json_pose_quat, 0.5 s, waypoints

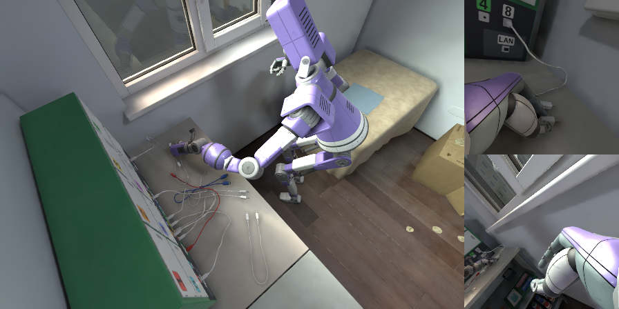R 278 -282 127, 22 91 -36, 97 -24 0, 13, tips 15 27 124, 15 66 125, 6 44 74, -10 41 66. L 714 287 13, 51 -57 -64, -74 -67 0, 2, tips 15 -33 125, 17 -56 126, 6 -43 66, -10 -41 59. Base. Camera 135 865 1006, 22 -50 -84, -95 -29 -7
{"right": {"position": [0.278, -0.282, 0.127], "rotation": [0.350, -0.649, -0.507, -0.446], "gripper": 0.013, "thumb": [0.015, 0.027, 0.124], "index": [0.015, 0.066, 0.125], "middle": [0.006, 0.044, 0.074], "ring": [-0.010, 0.041, 0.066]}, "left": {"position": [0.714, 0.287, 0.013], "rotation": [0.171, 0.830, -0.366, 0.385], "gripper": 0.002, "thumb": [0.015, -0.033, 0.125], "index": [0.017, -0.056, 0.126], "middle": [0.006, -0.043, 0.066], "ring": [-0.010, -0.041, 0.059]}, "base": [0.000, 0.000, 0.000]}

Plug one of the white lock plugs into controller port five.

{"right": {"gripper": 0.012, "thumb": [0.015, 0.027, 0.125], "index": [0.014, 0.067, 0.125], "middle": [0.007, 0.043, 0.073]}, "left": {"position": [0.684, 0.300, 0.056], "rotation": [0.154, 0.843, -0.323, 0.401], "gripper": 0.000, "thumb": [0.016, -0.041, 0.123], "index": [0.018, -0.048, 0.124]}}
